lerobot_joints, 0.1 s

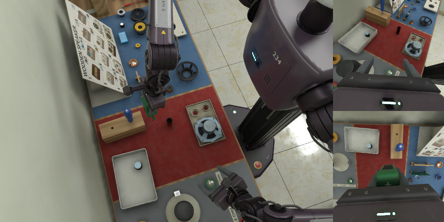R joints 109 24 -110 106 -70 1 -16, 487 -59 269, 22 3 -97, 13 -99 0, 42. L joints -41 59 28 127 -61 6 -143, 350 239 197, 29 -64 -71, -91 -42 1, 84. Torso joints 815. Base. Camera 513 323 1149, -9 -36 -93, -96 29 -3
{"right_j1.pos": 109.1, "right_j2.pos": 24.5, "right_j3.pos": -110.4, "right_j4.pos": 106.5, "right_j5.pos": -69.7, "right_j6.pos": 0.6, "right_j7.pos": -16.2, "right_grip.pos": 38, "left_j1.pos": -41.2, "left_j2.pos": 58.5, "left_j3.pos": 27.5, "left_j4.pos": 126.6, "left_j5.pos": -61.3, "left_j6.pos": 6.1, "left_j7.pos": -143.1, "left_grip.pos": 76, "t1.pos": 815.2, "forward.pos": 0.0, "left.pos": 0.0, "turn_left.pos": 0.0}

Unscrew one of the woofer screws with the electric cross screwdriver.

{"right_j1.pos": 109.2, "right_j2.pos": 24.7, "right_j3.pos": -109.9, "right_j4.pos": 115.6, "right_j5.pos": -69.6, "right_j6.pos": -2.1, "right_j7.pos": -11.2, "right_grip.pos": 26, "left_j1.pos": -41.2, "left_j2.pos": 58.5, "left_j3.pos": 27.4, "left_j4.pos": 126.5, "left_j5.pos": -61.2, "left_j6.pos": 6.0, "left_j7.pos": -143.2, "left_grip.pos": 76, "t1.pos": 815.9, "forward.pos": -0.2, "left.pos": -0.2, "turn_left.pos": 0.0}
